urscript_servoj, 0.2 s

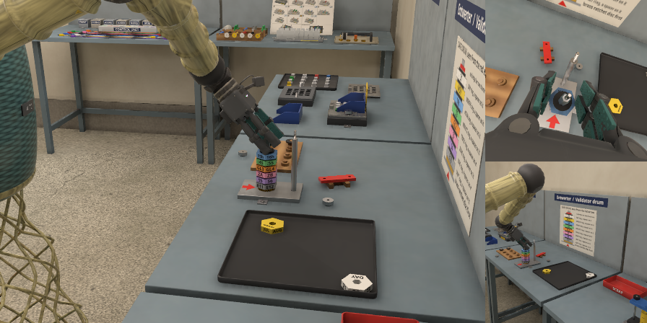R joints 117 15 56 112 61 67 -67, 768 57 142, 66 -8 -74, -12 -99 0, 47. Torso joints 659. Base. Camera 799 -1257 591, -7 93 -36, 100 7 -1
servoj([2.0423, 0.2656, 0.9804, 1.9500, 1.0713, 1.1726, -1.1716])
rq_move(149)
set_torso([0.659])
set_base([0.000, 0.000, 0.0000])

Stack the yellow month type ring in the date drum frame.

servoj([2.0543, 0.2672, 0.9842, 1.9726, 1.0770, 1.1824, -1.1588])
set_base([0.000, 0.000, 0.0004])
